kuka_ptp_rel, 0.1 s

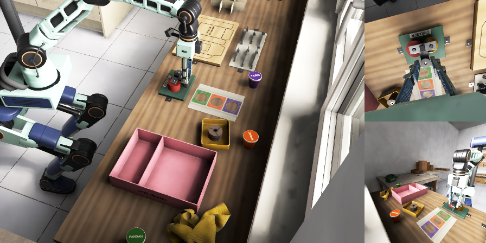R joints -20 48 -49 58 35 87 173, 640 -30 795, 0 1 -100, 23 97 0, 36. Torso joints 72. Base. Camera 672 -1063 1732, -3 65 -76, 100 6 2

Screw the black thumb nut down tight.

PTP_REL {A1 -0.01, A2 -0.03, A3 0.04, A4 0.02, A5 -0.05, A6 -0.02, A7 0.02}
GRIP(39.4)
